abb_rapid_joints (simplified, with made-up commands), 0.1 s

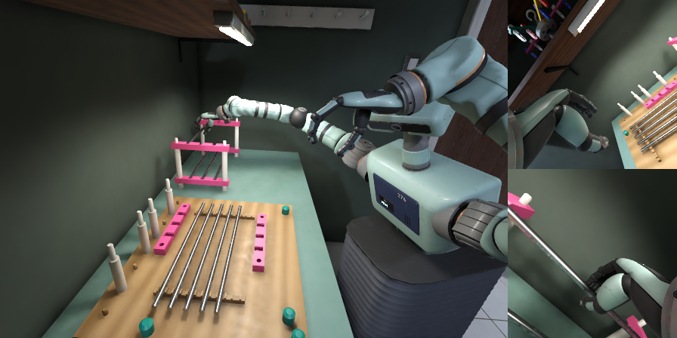R joints 118 88 -91 57 95 -45 34, 744 -578 194, 38 -16 -91, 86 -30 41, 20, tips 11 24 104, 18 57 106, 3 57 105. L joints 143 82 -63 111 115 -101 86, 537 169 386, 41 -8 -91, -89 16 -42, 43, tips 9 -11 104, 18 -67 106, 4 -67 105. Torso joints 71. Base. Camera 745 516 512, -21 -88 -42, -98 21 4
T_ROB_R: MoveAbsJ [118.2,88.0,-91.0,57.0,95.4,-44.9,34.2], v10, fine, tool0;
T_ROB_R: g_MoveTo 20.0;
T_ROB_R: Set_thumb [10.6,24.3,104.5];
T_ROB_R: Set_index [17.6,56.8,105.7];
T_ROB_R: Set_middle [3.4,56.9,105.3];
T_ROB_L: MoveAbsJ [143.4,82.5,-62.5,110.6,115.0,-101.3,85.7], v10, fine, tool0;
T_ROB_L: g_MoveTo 43.4;
T_ROB_L: Set_thumb [9.0,-10.7,104.3];
T_ROB_L: Set_index [17.9,-66.5,105.7];
T_ROB_L: Set_middle [3.5,-66.8,105.2];
Set_torso [70.7];
Set_base [0.0,0.0,0.0];

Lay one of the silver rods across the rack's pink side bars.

T_ROB_R: MoveAbsJ [118.9,87.8,-90.4,56.2,96.1,-46.3,33.6], v40, fine, tool0;
T_ROB_R: g_MoveTo 20.6;
T_ROB_R: Set_thumb [12.9,22.6,104.4];
T_ROB_R: Set_index [17.6,56.4,105.7];
T_ROB_R: Set_middle [3.2,55.5,104.7];
T_ROB_L: Set_thumb [8.9,-10.9,104.3];
T_ROB_L: Set_index [17.9,-66.0,105.6];
T_ROB_L: Set_middle [3.4,-66.4,105.9];
